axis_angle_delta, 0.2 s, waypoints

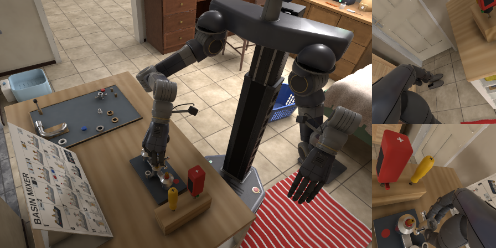R 556 -57 1006, 0 0 -100, 90 44 0, 17, tips 15 31 123, 24 62 125, 6 62 125, -10 42 56, -22 41 51. L 347 351 1016, 0 0 -100, -100 0 0, 96, tips 15 12 123, 21 -106 124, 4 -106 125, -13 -107 122, -28 -104 102. Base. Camera 937 320 1693, -58 -43 -70, -62 78 4

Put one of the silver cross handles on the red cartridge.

right position: 0.3 2.3 -1.1; rotation: 0.08 -0.17 0.98 2.2; gripper: 0.2; thumb: 0.3 1.7 -0.6; index: -0.2 -1.0 -0.3; middle: 0.0 -0.7 -0.3; ring: 0.0 0.0 0.0; little: 0.1 -0.1 0.1
left position: 0.0 0.0 0.0
base: 0.0 0.0 0.0
